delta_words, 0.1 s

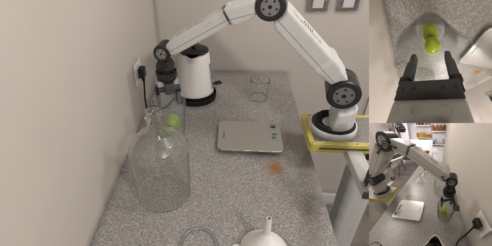R -84 580 943, 0 100 0, 96 0 27, 56. Camera 720, -3 58 81, 100 5 0

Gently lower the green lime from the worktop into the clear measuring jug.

R right 4 up 52 near 5 open 8
